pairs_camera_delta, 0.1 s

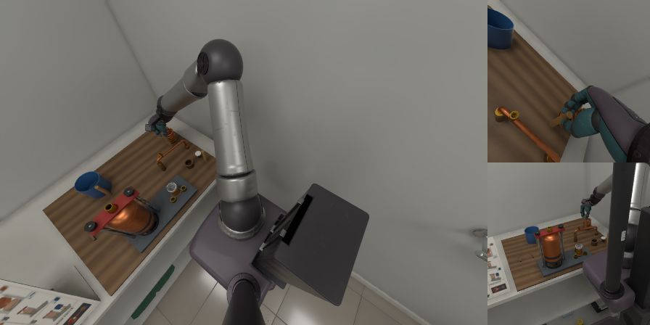R -395 -140 830, -1 51 86, -90 -37 21, 8, tips 15 36 125, 24 60 125, 6 60 125, -10 41 56, -22 42 51. Base. Camera 1548, 0 -51 -86

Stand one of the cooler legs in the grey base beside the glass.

position x=+7 y=-6 z=-68 rotation rx=+0.0 ry=-4.1 rz=-4.9 grip=-8 thumb thumb_x=+1 thumb_y=+8 thumb_z=-3 index index_x=-1 index_y=-4 index_z=-1 middle middle_x=+0 middle_y=-3 middle_z=-1 ring ring_x=-1 ring_y=+2 ring_z=-1 little little_x=+0 little_y=+0 little_z=+1 | base forward=+0 left=+0 turn_left=+0.0
